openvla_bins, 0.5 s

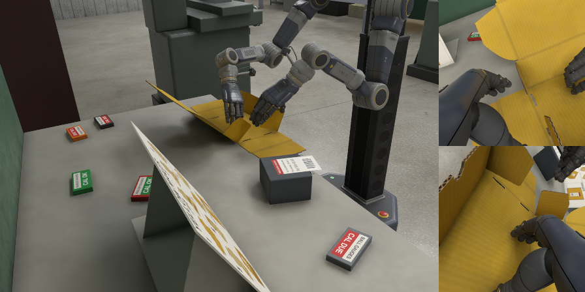R 52 -96 1400, -13 91 38, 32 40 -86, 87, tips 13 -3 125, 21 99 126, 4 99 125, -12 102 122, -28 99 105. L 159 -104 1223, -11 70 70, 87 -27 41, 96, tips 16 12 123, 21 -106 124, 4 -106 125, -13 -107 122, -28 -105 102. Base. Camera 1380, -6 -89 -46

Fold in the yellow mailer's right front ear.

124 54 121 125 153 128 253 128 119 126 128 133 127 128 131 128 128 128 128 128 128 128 124 124 133 120 147 141 254 128 128 128 129 129 128 128 128 128 128 128 128 128 129 128 128 128 128
